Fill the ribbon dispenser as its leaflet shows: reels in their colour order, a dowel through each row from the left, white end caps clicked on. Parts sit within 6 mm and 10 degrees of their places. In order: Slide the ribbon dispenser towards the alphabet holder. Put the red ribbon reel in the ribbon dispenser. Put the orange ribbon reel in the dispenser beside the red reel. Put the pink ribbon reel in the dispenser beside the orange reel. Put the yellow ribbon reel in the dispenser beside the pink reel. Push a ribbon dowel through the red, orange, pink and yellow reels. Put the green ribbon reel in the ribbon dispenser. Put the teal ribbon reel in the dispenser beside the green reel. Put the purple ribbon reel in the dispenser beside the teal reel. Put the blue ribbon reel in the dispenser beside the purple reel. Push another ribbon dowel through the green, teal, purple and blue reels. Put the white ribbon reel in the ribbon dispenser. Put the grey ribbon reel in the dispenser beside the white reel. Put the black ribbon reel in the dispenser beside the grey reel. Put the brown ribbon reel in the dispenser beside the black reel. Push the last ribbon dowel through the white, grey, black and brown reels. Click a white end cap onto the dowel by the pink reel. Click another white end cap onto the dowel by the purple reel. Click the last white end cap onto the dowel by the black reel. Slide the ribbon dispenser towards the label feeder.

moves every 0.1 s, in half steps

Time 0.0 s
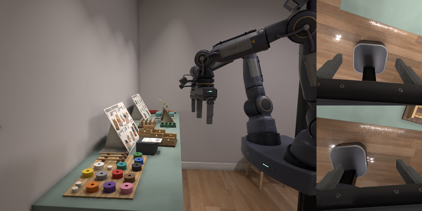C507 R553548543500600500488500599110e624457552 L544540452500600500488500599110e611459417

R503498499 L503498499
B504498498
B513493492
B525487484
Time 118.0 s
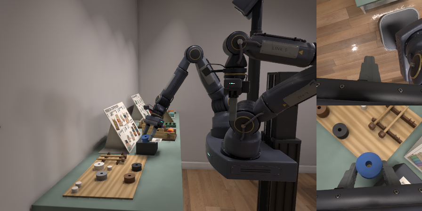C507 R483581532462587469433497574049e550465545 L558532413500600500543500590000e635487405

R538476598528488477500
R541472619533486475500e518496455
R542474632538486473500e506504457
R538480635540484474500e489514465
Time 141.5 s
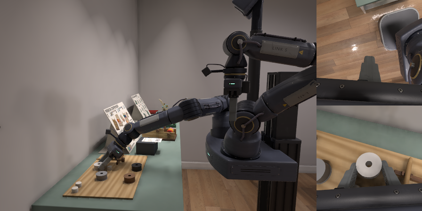C507 R427605494433570476467500594048e536534490 L558532413500600500543500590000e635487405

R502500501500500500490
hold
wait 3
R502480501
R503458503499500497500
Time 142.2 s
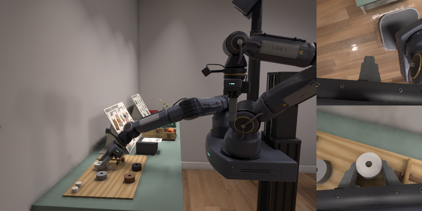C507 R427603494433570476467500594048e537534490 L558532413500600500543500590000e635487405

R510430513500504496500
R520418533502512490500e517450490
R538428563503524477500e521450492
R553446593505536469500e512456499
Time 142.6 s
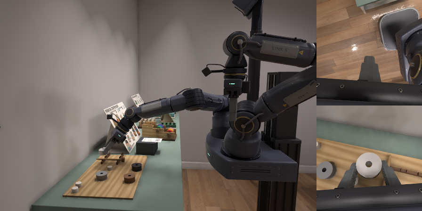C507 R433588503439578485479502598048e540523489 L558532413500600500543500590000e635487405

R561464610503542464500e504464506
R566474621498546460500e490470517
R566478621494546458500e479474528
R565478621492546459500e470474539
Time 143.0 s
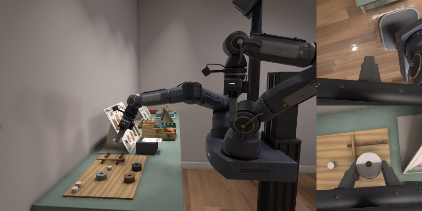C507 R446582528462592499513506599048e539515492 L558532413500600500543500590000e635487405

R561480619488548462500e460474550
R557482619486548463500e452476564
R552484619483546464500e448478578
R549484620480546467500e444482591
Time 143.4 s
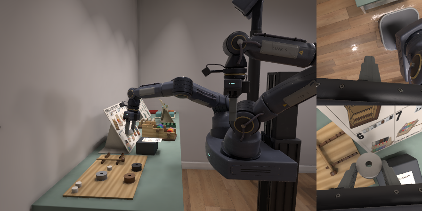C507 R457579550484599498544509589048e529510506 L558532413500600500543500590000e635487405

R545486616476548470500e446484601
R542486613473546473500e451488612
R538486616471546476500e455494622
R536488612470546478500e463502628
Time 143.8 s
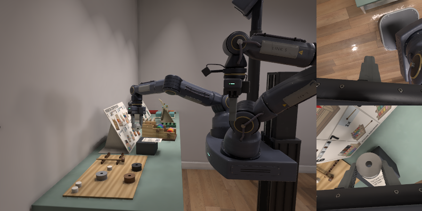C507 R467575578502598478577512562048e519507530 L558532413500600500543500590000e635487405

R535488614467548481500e473504639
R533490613467546485500e489498648
R531490612466546487500e507492656
R528488609465548491500e524492662
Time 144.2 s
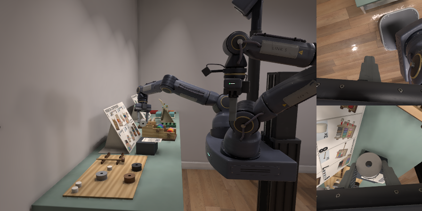C507 R474573602501588453595513527048e516507562 L558532413500600500543500590000e635487405

R526488610466548494500e540502662
R524490605467544496500e548520648
R520492592470540500500
R517494575477534503500
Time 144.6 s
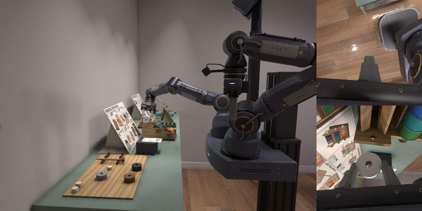C507 R479571623485575435599514493048e526510593 L558532414500600500543500590000e635487405

R513494554484524502500
R508496532488514501500
R504498515
hold
